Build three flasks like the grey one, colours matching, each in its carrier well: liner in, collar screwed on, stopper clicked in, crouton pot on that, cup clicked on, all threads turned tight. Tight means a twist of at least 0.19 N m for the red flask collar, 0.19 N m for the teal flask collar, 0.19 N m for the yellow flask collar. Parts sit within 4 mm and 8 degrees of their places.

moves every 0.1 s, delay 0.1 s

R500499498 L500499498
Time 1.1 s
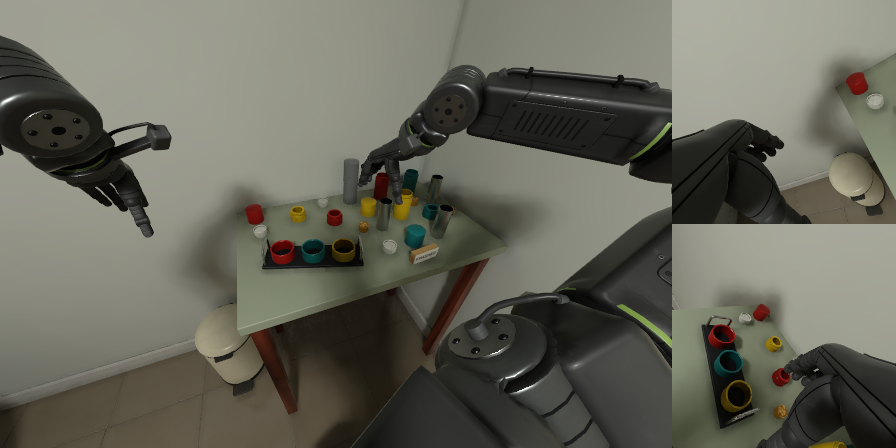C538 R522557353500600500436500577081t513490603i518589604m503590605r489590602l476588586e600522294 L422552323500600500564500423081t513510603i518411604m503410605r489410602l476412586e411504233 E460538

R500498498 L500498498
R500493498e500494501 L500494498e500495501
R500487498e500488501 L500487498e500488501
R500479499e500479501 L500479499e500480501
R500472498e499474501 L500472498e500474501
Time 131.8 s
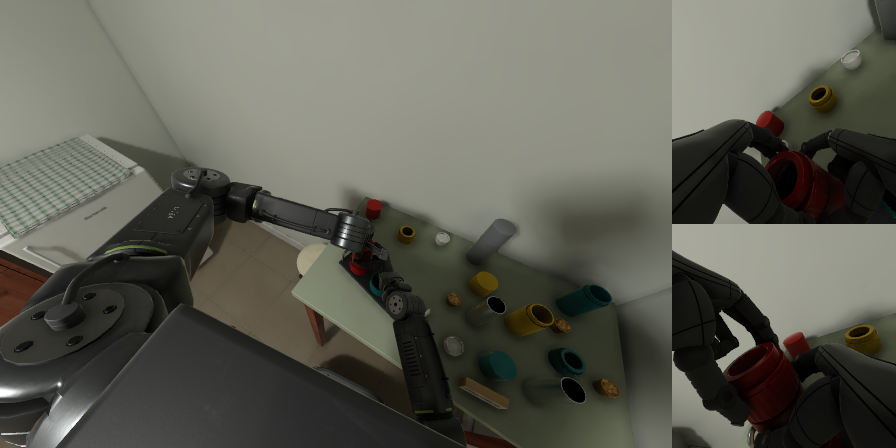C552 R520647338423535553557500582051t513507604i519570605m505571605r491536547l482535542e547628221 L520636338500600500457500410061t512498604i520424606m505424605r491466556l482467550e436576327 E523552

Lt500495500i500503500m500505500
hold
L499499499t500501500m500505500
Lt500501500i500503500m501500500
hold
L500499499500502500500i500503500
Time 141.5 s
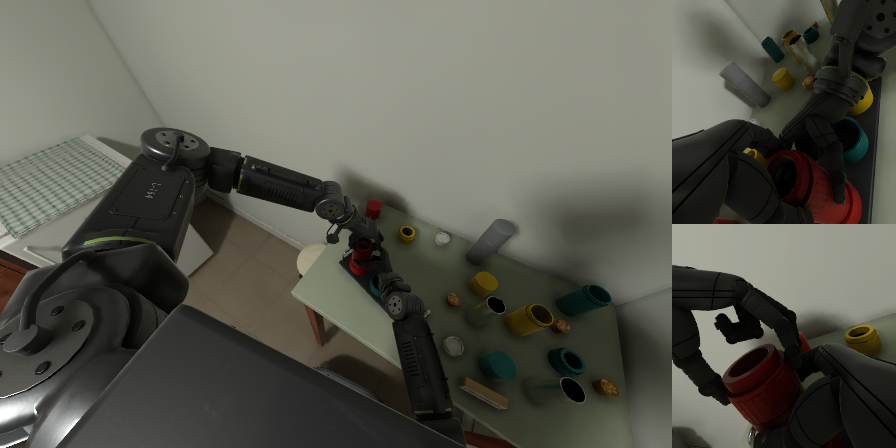C552 R520647338423534554557500582051t513507604i519570605m506571605r491536547l482535542e546628221 L520637338499600500400499504052t513493605i520429605m505429605r492467550l482466545e432559330 E523552

Lt498500500i500499500
Lt498501500i500498500m500498500
Lt498501500i500498500m500498500
Lt499502500i500498500m500497500
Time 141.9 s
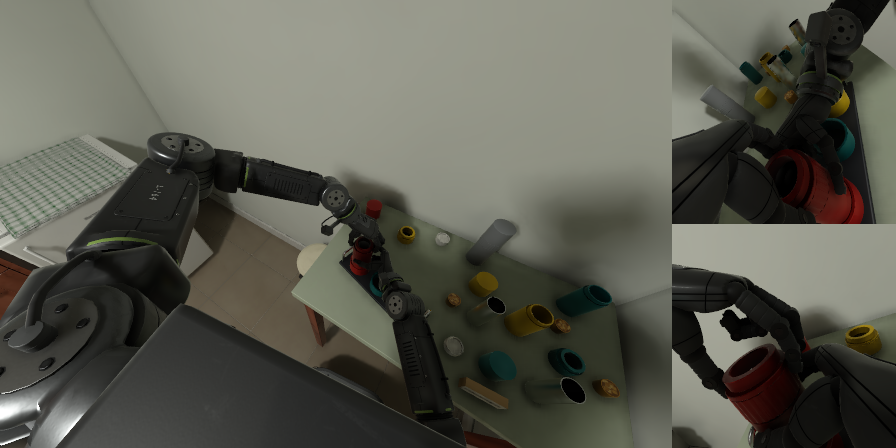C552 R520647338423535554557500582051t513508604i519570605m506571605r491536547l482535542e547628221 L520637339500600500403500523057t513496605i520427605m505427605r492467550l482466546e433561329 E523552

L500499498500495500500t500505500i500495500m500495500r500500502l500500501
L500499499500485500500t501504500r500500503l500501502e501486502
L500499499500473500500l500501502e498486501
L500500497500462501500r499500503l501501502e492498498
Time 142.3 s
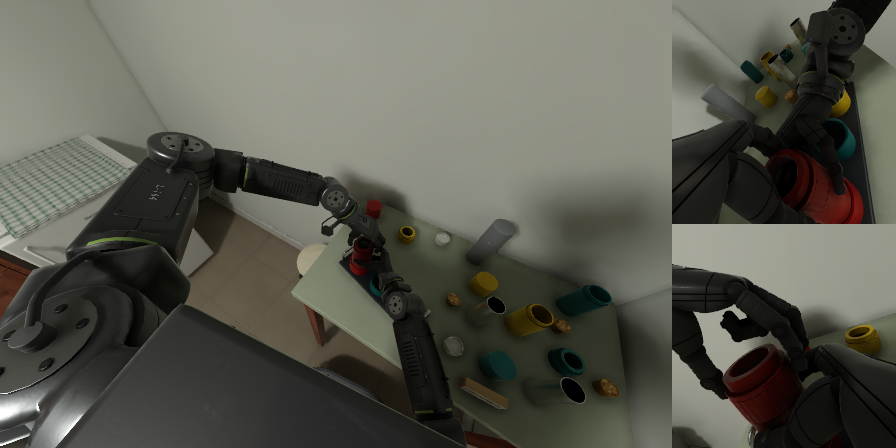C552 R520647338423535553557500582051t513508604i519570605m506571605r491536547l482535542e547628221 L520637339500600500402500520065t512500605i520422605m505422605r492467552l482466547e433560330 E523552

L501499496500455500500l500500501e484518493
L502499497500447499500l500500502
L502498499501441498500
L502497502502437498500
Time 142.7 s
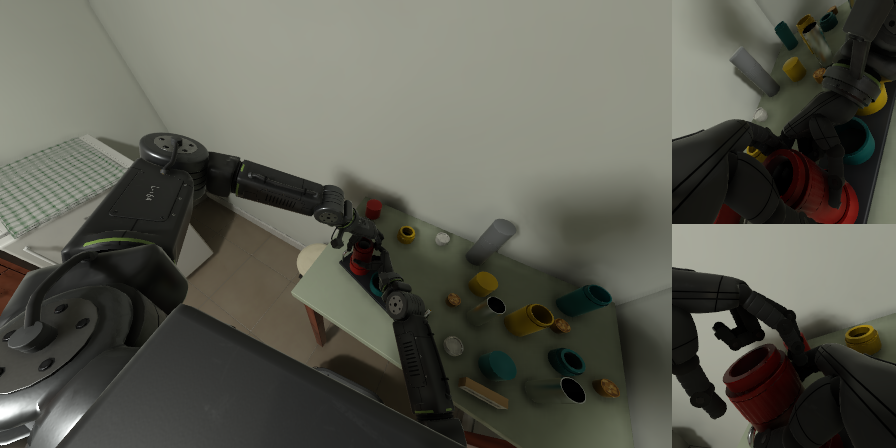C552 R520647338423535553557500582051t513508604i519570605m506571605r491536547l482535542e547628221 L520637337498600499402497479067t512501605i520421605m505421605r491467555l482467549e430562328 E523552

L502496502502436498500t500499500i500502500m500502500e513535495
L502497501502443498500t500498500e521528498
L502497500502453499500t500490501i499506501m500506500r500499499l501500499
L501498499502469499500t500499500i500501500m500501500r500499500l501500500
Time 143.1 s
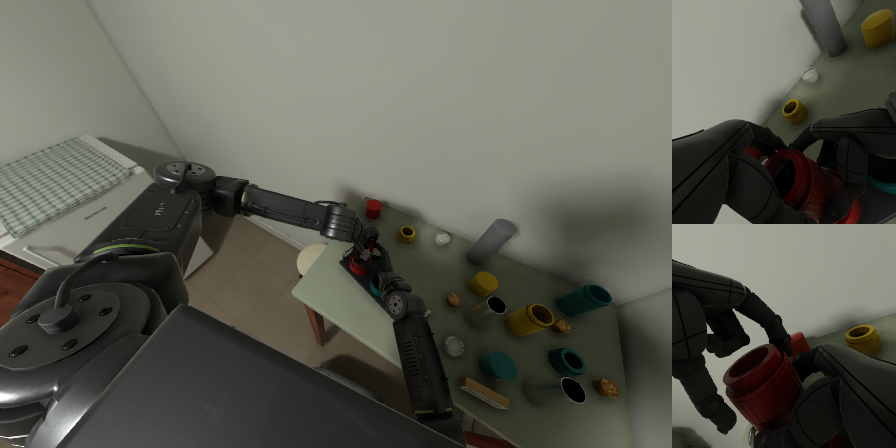C552 R520647338423535553557500582051t513508604i519570605m506571605r491536547l482535542e547628221 L520637338499600499434498425065t513500605i520423605m505423605r491467555l482467550e432573326 E523552

L500499499501482500500t500493500i500504500m500504500r500500499l500500499
Lt500503499i500498499m500498500r500500501l500500501
Li500498500
Lt501503499
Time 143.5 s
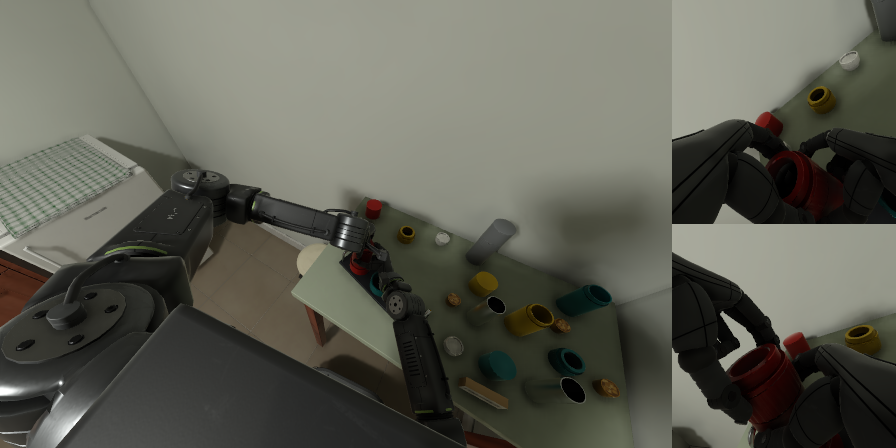C552 R520647338423534553557500582051t513508604i519570605m506571605r491536547l482535542e547628221 L520637338500600500457500410057t512496605i520426605m505426605r491466555l482467549e436577326 E523552

hold
Lt500497500i500503500m500503500
L500500498500501501500t500493500i500504500m500505500
L499500498i500504500m500505500
Lt500499500i500505500m500505500
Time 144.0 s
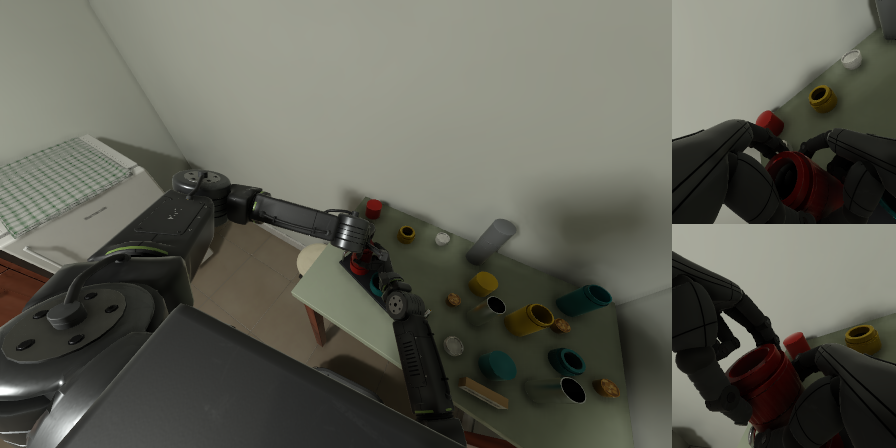C552 R520647338423534553557500582051t513508604i519570605m506571605r491536547l482535542e547628221 L520637338500600500457500409058t513496604i520426605m505426605r491466556l482467550e436577326 E523552

Lm501500500
Lt500493500i500501500m500502500l500500499
L500499498500502500500t500483499i499505500m500506499r500500498l500500498
L500499498500510500500t501475497i499509499m500511498l501500498
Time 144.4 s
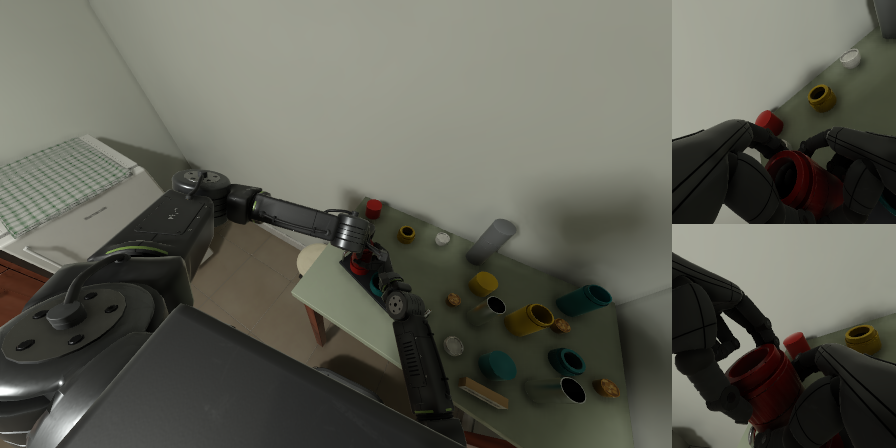C552 R520647338423534554557500582051t513508604i519570605m506571605r491536547l482535542e547628221 L520637338500600500457500410055t513494604i520427605m505427605r491466556l482467550e436577326 E523552

L500499499500522500500t501475497i499511499m500512498r500500497l501500498
L500500499500537500500i499513499m500513497l501500498e480482500
L500500500500549500500m500513498r500500498
L500500499500557500500r500500498l500500498
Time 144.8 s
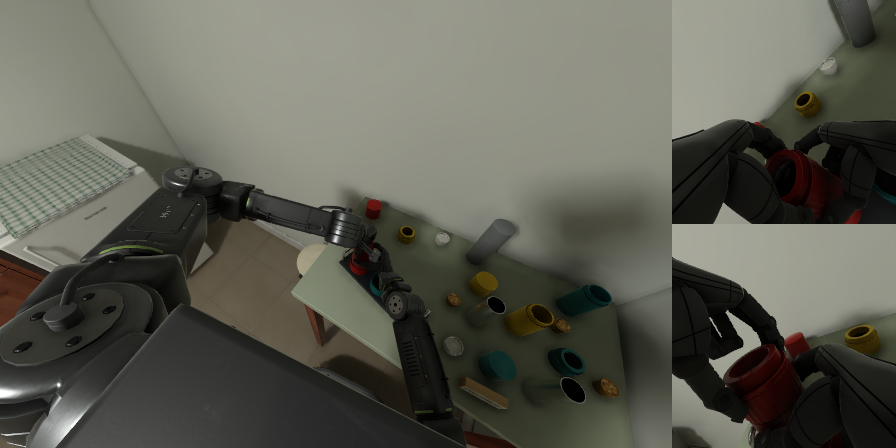C552 R520647338423534554557500582051t513508604i519570605m506571605r491536547l482535542e547628221 L520637338499600500437499422052t513493605i520428605m505428605r491466553l482467547e433575326 E523552

L500500499499561499500r500500498
Ri500485499m499485497 L500500499499560499500e505459510
L500500500499557498500t501476496r500500498l500499498
L500499501500550498500
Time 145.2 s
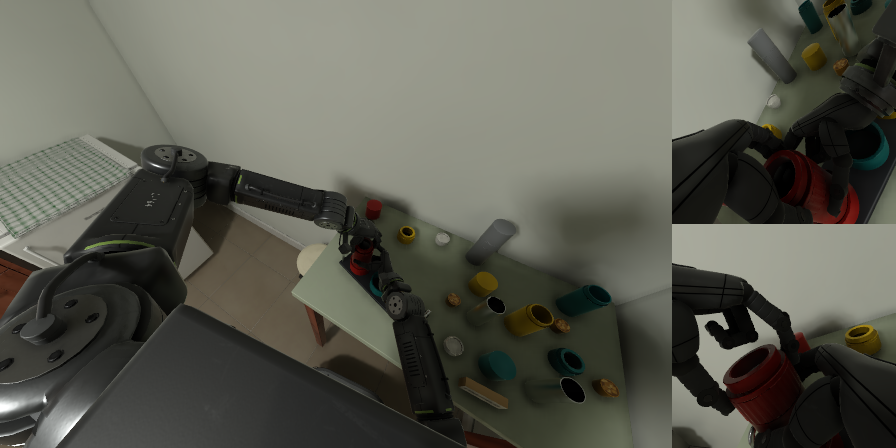C552 R520647338423535554557500582051t513508604i520570605m505571605r491536547l482535542e547628221 L520637338498600499403498474052t511492604i520428605m505427605r492467551l482467546e429565328 E523552

L501499502500543498500t503477496i499512499
L501499501501533498500t501489499i500506500m500506499
L502499499500522499500t499500500i499500500m499500500r500500501l500501501
L501499498t498501500i500499500m500499500
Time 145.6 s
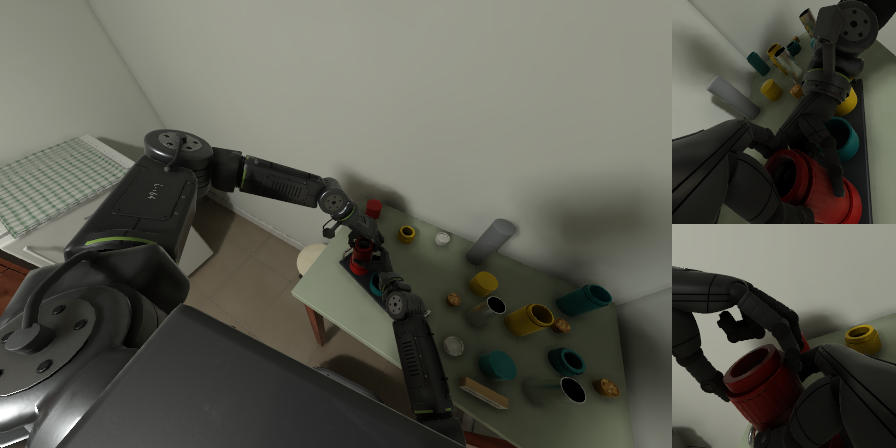C552 R520647338423534554557500582051t513508604i520571606m505571605r491536547l482535542e546628221 L520637338499600500402499518053t513493604i520427605m505427605r492467549l482466544e433560330 E523552

Lt498501500i500498500m500498500
Lt498501500i500498500m500497500
Lt498502500i500497500m500496500
L501499499500494500500t499507500i500495500m501495500r500500502l500500501
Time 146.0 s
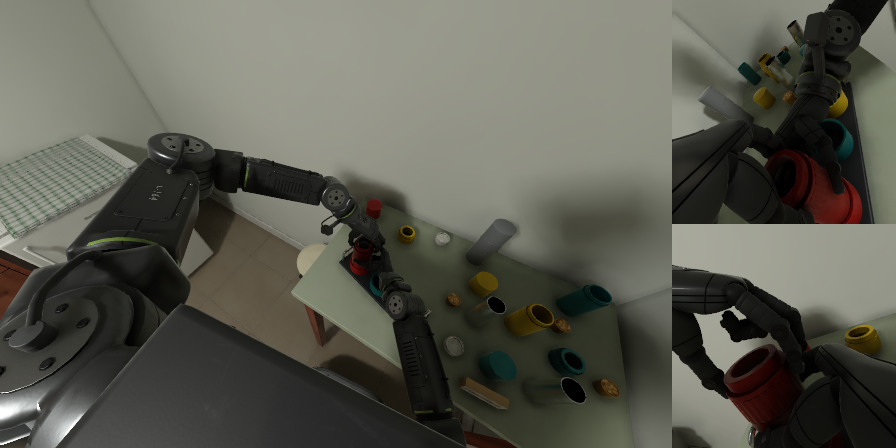C552 R520647338423534554557500582051t513508604i520571606m505571605r491536547l482535542e547628221 L520637338500600500403500524058t512495604i520425605m504425605r492467550l482467545e433561330 E523552

L500500499500483500500t501505500i500496500m501497500r500499503
L500500498500471500500i500498500e498486501
L500500497500461500500r500499503l501500501e490500497
L501499496500454500500r500500502l501500501
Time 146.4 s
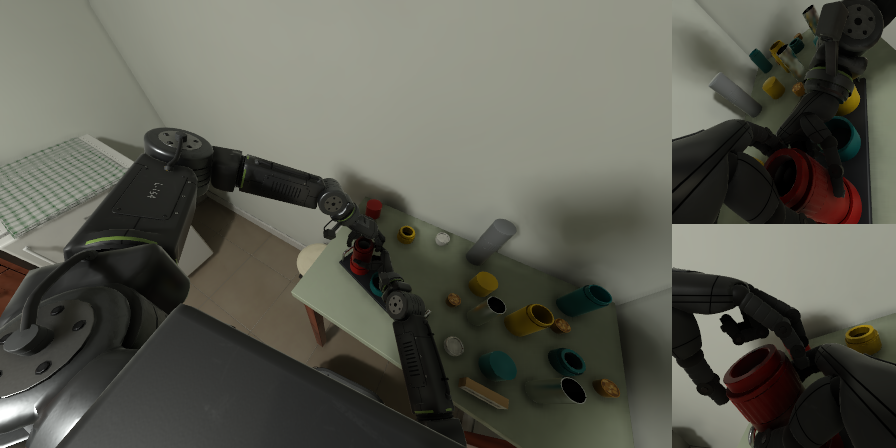C552 R520647338423534553557500582051t513508604i520571606m505571605r491536547l482535542e547628221 L520637339499600500400499507067t512501604i520421605m505421605r492466553l482467546e433559330 E523552

L501498497500447499500l500500501
L501497500501441499500l500500501
L502497501502437498500r500500501l500500501
L502497502503437498500t500499500i500501500m500501500l500500503e515534496
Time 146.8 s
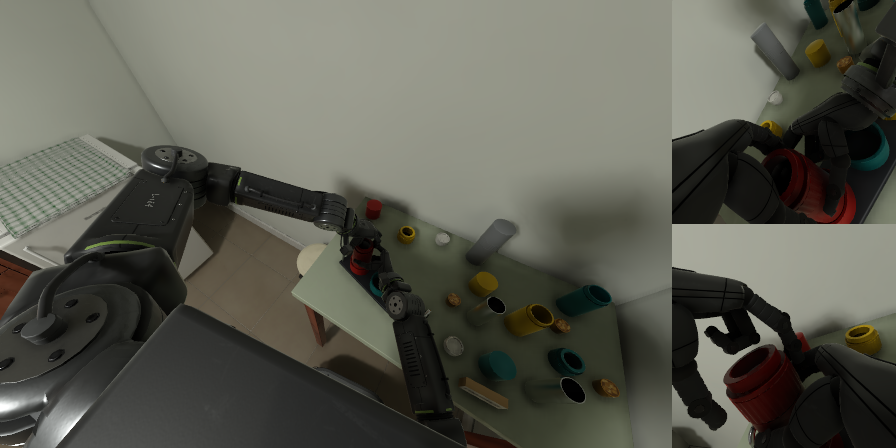C552 R520647338423535553557500582051t513508604i520571606m505571605r491536547l482535542e547628221 L520638337498600498407497463067t512501604i520421605m505421605r492466555l482467547e429566328 E523552

L502497501503444498500t500493500i500504500m500504500l500500502
L502497500502454499500t500498500i500502500m500502500
L501498499502470499500t500491500i500505500m500505500r500500499
L500499499501483500500t500501500i500499500m500499500r500501500
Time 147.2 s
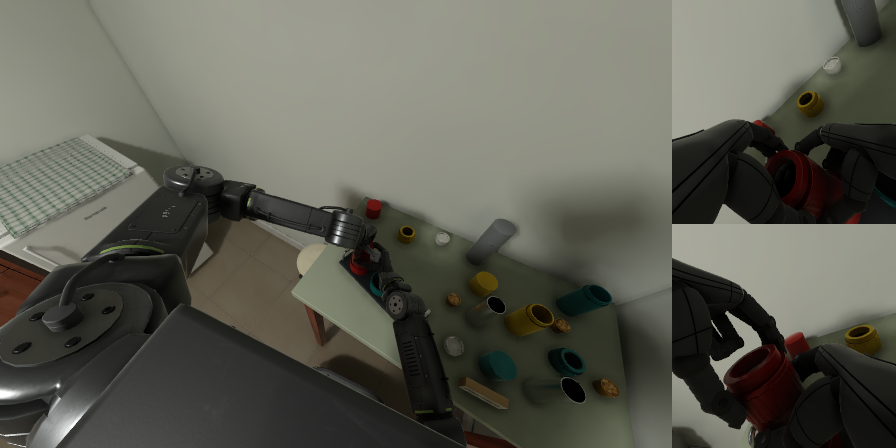C552 R520647338423534553557500582051t513508604i520571606m505571605r491536547l482535542e547628221 L520637338500600499449499414061t513497604i520424605m505424605r492466555l482467550e433575326 E523552

Lt500502500i500499500m500499500
Lt500504500
Lt500502500
Lr500499500
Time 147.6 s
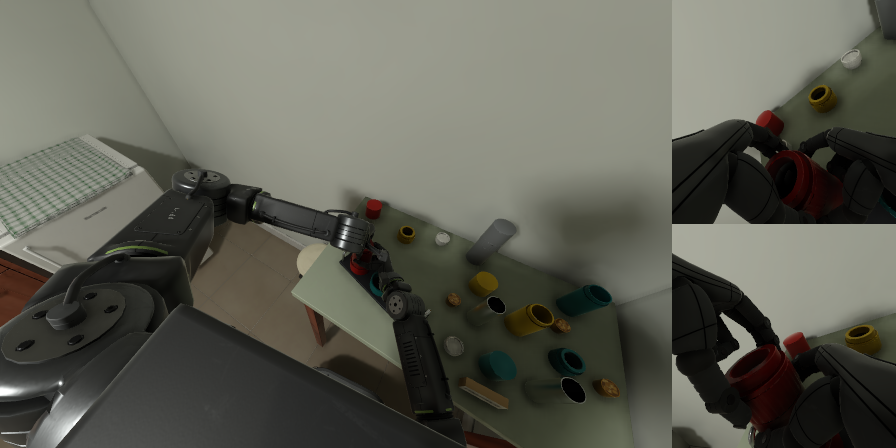C552 R520647338423534553557500582051t513508604i520571606m505571605r491536547l482535542e547628221 L520637338500600500458500409062t512498605i520423605m505423605r492467556l482467550e436577326 E523552

Lt500497500i500504500m500504500
L501499498500501500500t500495500i500506500m500505500
L500499499m500505500
Lt500495500i500501500m500505500
Lt501492500i500504500m500504500
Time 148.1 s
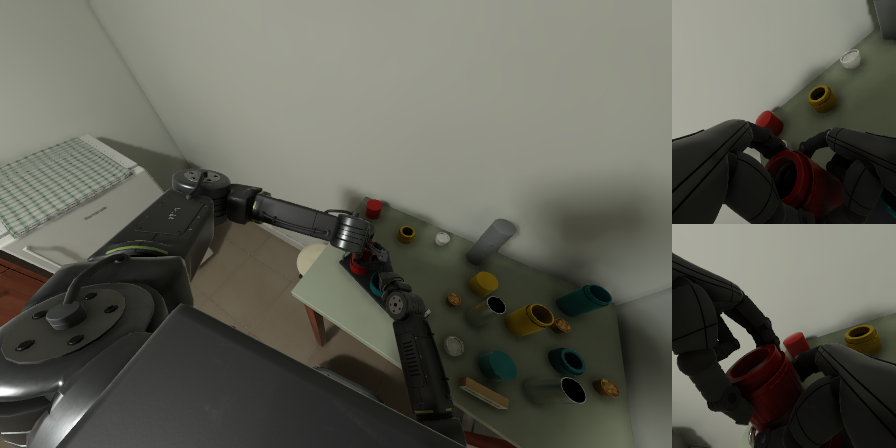C552 R520647338423534553557500582051t513508604i520571606m505571605r491536547l482535542e547628221 L520637338500600500457500410055t512495604i520427605m505427605r492466555l482467550e436577326 E523552

Lt501477498i499512500m500510499r500500498l501500498
L501500498500502500500t502464492i499519498m500516496
L501500499500510500500t503462491i498520498m500518496r500500497
L501500499500520500500t503462490i498521497m500519495l501500498
L500500499500533501500r500500498e482485500
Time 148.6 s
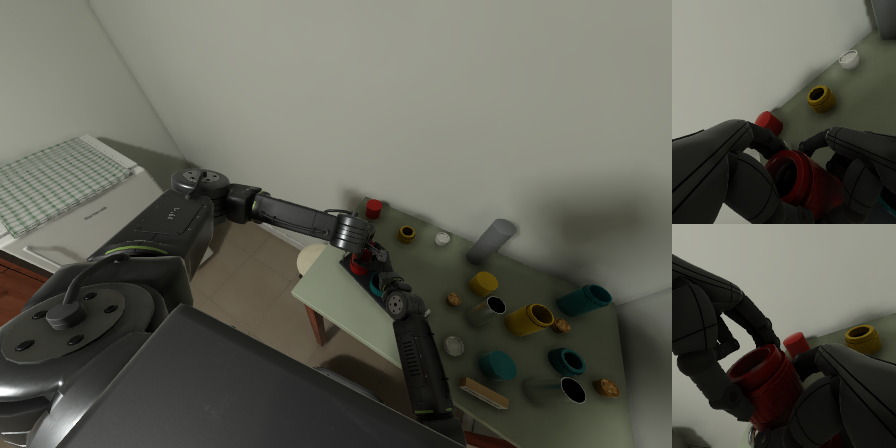C552 R520647338423534554557500582051t513508604i520571606m505571605r491536547l482535542e547628221 L520637338500600500456500410052t513493605i520428605m505429605r492466554l482467548e435576326 E523552

L500500499500541500500r500500498l500500498
L500500499500542500500r500500498l500500498
L500499499500538499500e489479502
L500499499500534499500r500500498l500500498
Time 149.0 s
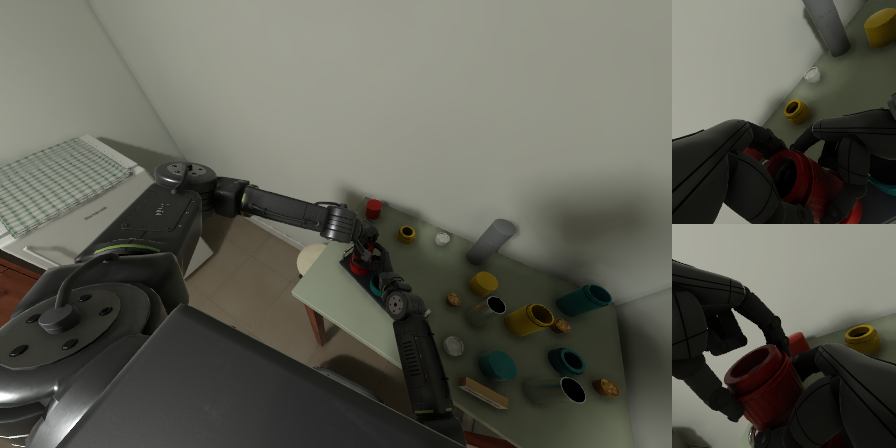C552 R520647338423535554557500582051t513508604i520571606m505571605r491536547l482535542e547628221 L520637338499600500430499429051t513492605i520429605m505429605r492466551l483467546e430572327 E523552

L500500499500532500500
L500500499500530500500
L501500499500528500500t500462490r500499498l500499499
L501500499500525500500
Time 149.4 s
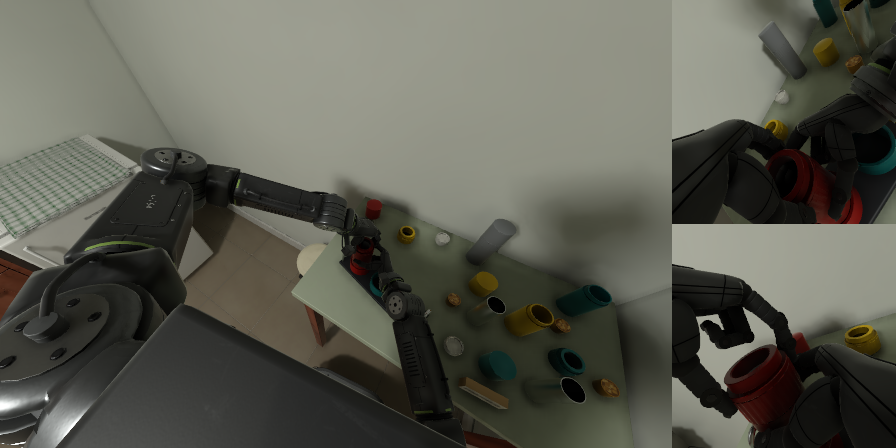C552 R520647338423535554557500582050t513508604i520570606m505571605r491536547l482535542e546628221 L520637338499600500407499462051t516492605i520428605m504429605r492466549l482467544e429566327 E523552

L501499499500521500500t497462490
L501499499500514500500e507487504
hold
Lt495462489m501518496r499499499l500499500
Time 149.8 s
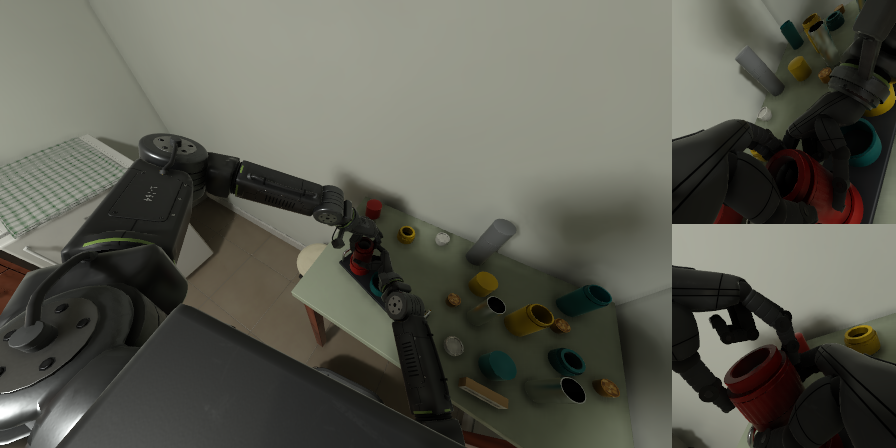C552 R520647338423535554558500582050t514508604i520570606m505571605r491536547l482535542e546628221 L520637338500600500401500484051t517492605i519428605m504430605r492465548l482466543e431561329 E523552

hold
L500500498
hold
L500500498500505500500t494462489r500499500
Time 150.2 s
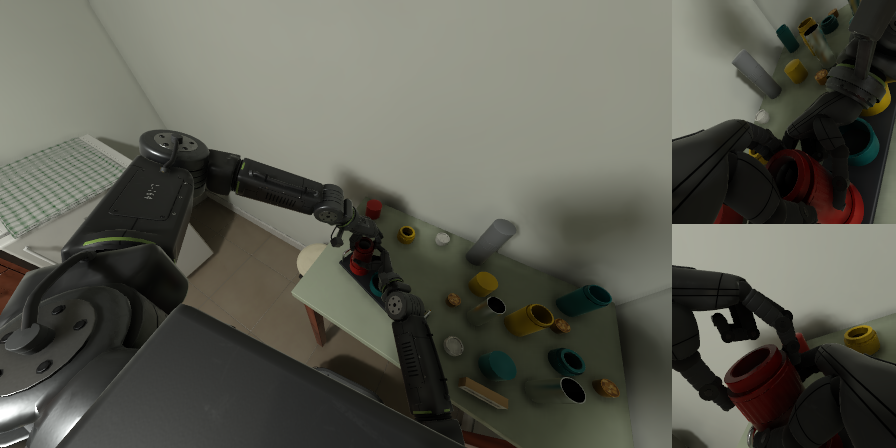C552 R520647338424535554558500582050t514508604i520570606m505571605r491536547l482535542e546628221 L520637339500600500401500486051t516492605i519428605m504429605r491464547l482465543e431560329 E523552

L500500498500518500500
L500500498500530500500
L501500499500529500500t493462489
hold
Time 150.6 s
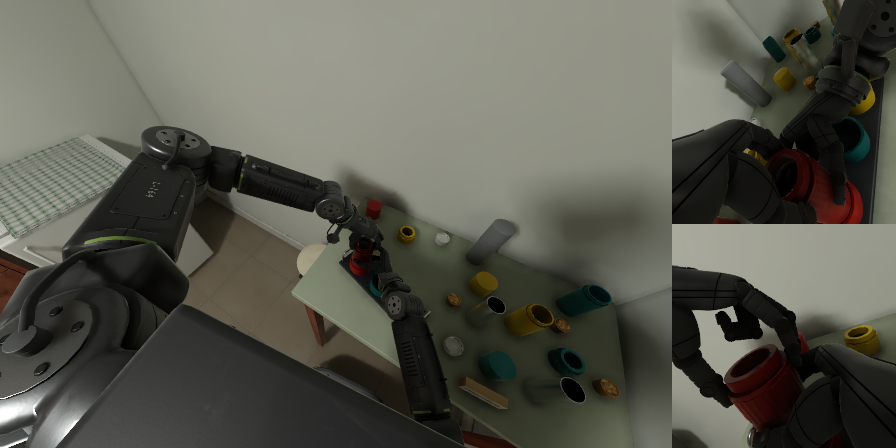C552 R520647338424535554558500582050t514507604i520570606m505571605r491536547l482535542e546628221 L520637339499600500400499498051t516492605i519428605m504429605r491464547l482465543e432559330 E523552

hold
Rt498532493i498486498m501486498 Lt490463489i500522497
hold
Lt489463489
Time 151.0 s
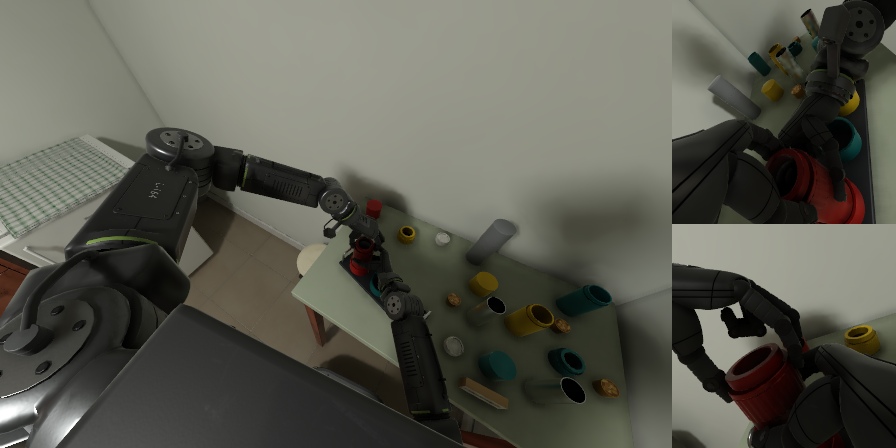C552 R520647338424535555558500581050t516508605i520570605m505571604r491536547l482535542e545628221 L520637339499600500401500514051t517492605i519428605m503429605r491464547l482465543e434559330 E523552

L500500498
L500500498501503500500t488463489i500522497m503519496
L500500498501510500500
Rt496530493i499485498 L500500498500516500500
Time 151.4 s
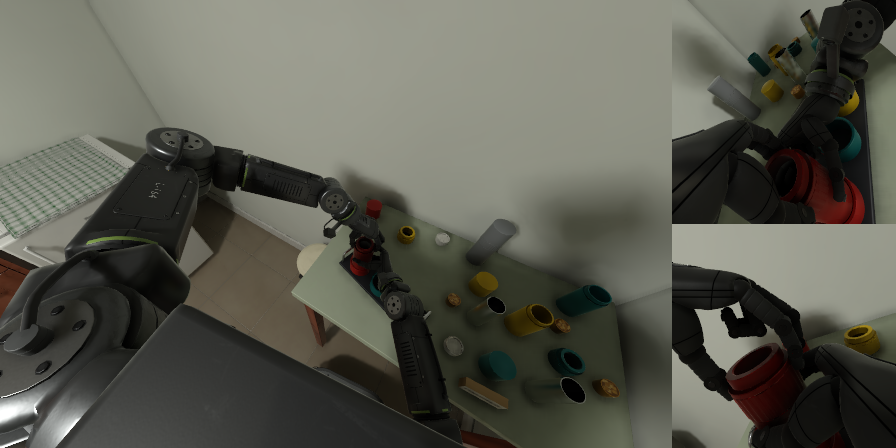C552 R520647338424535555558500581049t516509605i519570605m505571605r491536547l482535542e545628221 L520637339500600500401500515051t514492605i520428605m505428605r491464547l482465543e434559330 E523552

L500500498500516500500
hold
hold
hold
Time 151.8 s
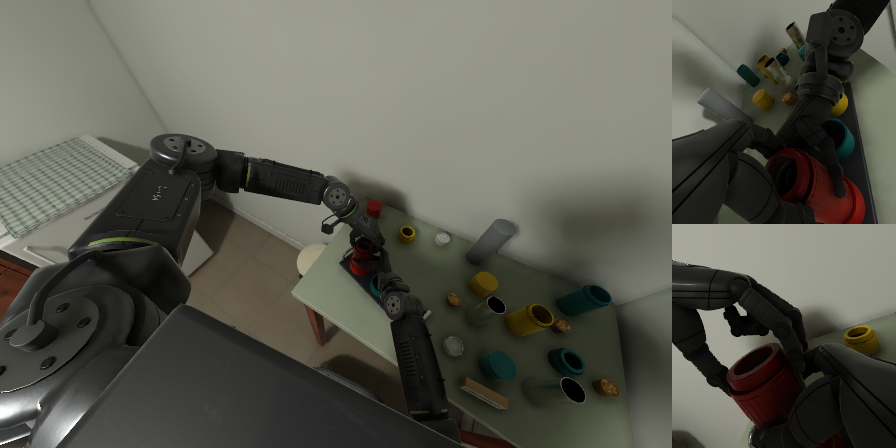C552 R520647338424535555559500581049t516509605i519569605m505571605r491536547l481535542e544628221 L520637339500600500404500526051t514492605i520428605m505428606r491464547l482465543e434562330 E523552

Rt495530493
Lt489463489m501520495
Rt495523496i500489499m500489499
Rt498508500i500496500m500496500
R501498498500498501500t500499500i500501500m500501500
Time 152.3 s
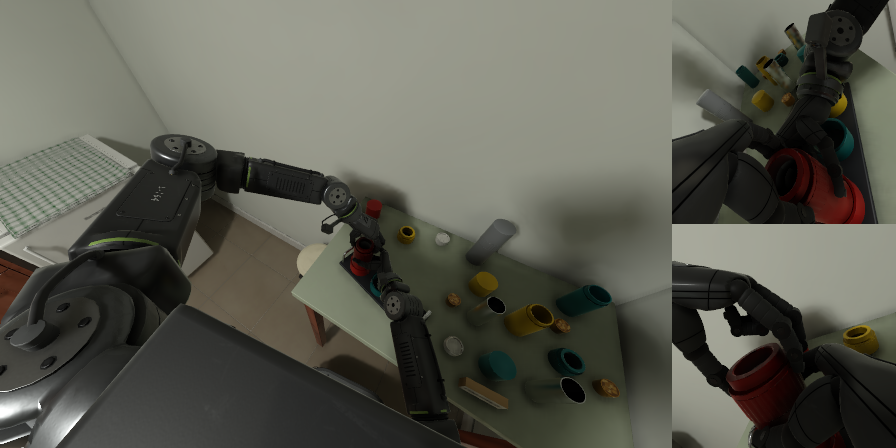C552 R520647338424535555559500581049t516508605i519569605m505571605r491536547l481535542e544628221 L520637339500600500404500527051t514492605i520428605m505428606r491464547l482465543e434562330 E523552

Rt500499500i500501500m500501500
Rt500498500i499500500m500501500 Lt500464490i497519497
Rt500498500i499500500m500501500 Lt508465492
Rt500494499i500502500m500504500r500499501l500500501 Lt513465492
